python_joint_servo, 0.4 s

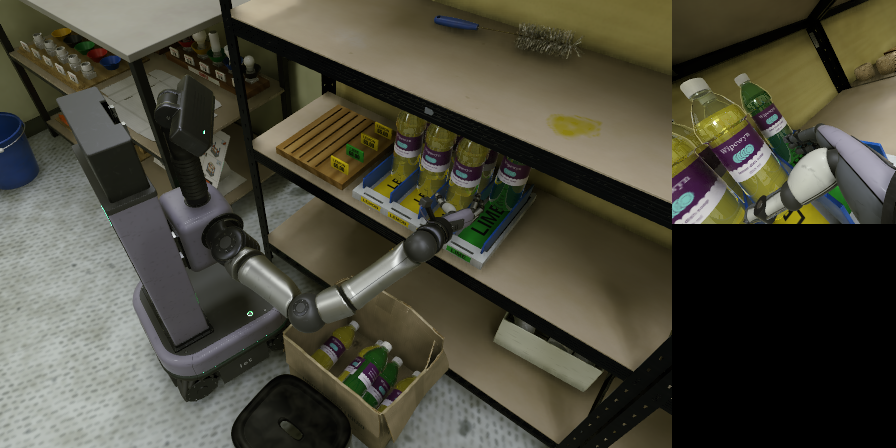R joints 115 86 91 78 122 37 -127, 559 -437 705, 65 75 -13, 76 -65 1, 81, tips 12 -11 103, 18 88 105, 3 90 106, -11 90 102. Torso joints 197. Base. Camera -167 -947 1521, 39 55 -74, 82 -58 0
arm.servo_j([2.015, 1.498, 1.581, 1.356, 2.130, 0.651, -2.215])
arm.gripper.move(0.081)
arm.move_thumb(0.012, -0.011, 0.103)
arm.move_index(0.018, 0.088, 0.105)
arm.move_middle(0.003, 0.090, 0.106)
arm.move_ring(-0.011, 0.090, 0.102)
torso.move(0.197)
base.move(0.000, 0.000, 0.000)

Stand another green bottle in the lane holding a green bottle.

arm.servo_j([2.055, 1.821, 1.707, 1.662, 1.836, 0.986, -2.048])
arm.move_index(0.018, 0.090, 0.104)
arm.move_middle(0.004, 0.090, 0.106)
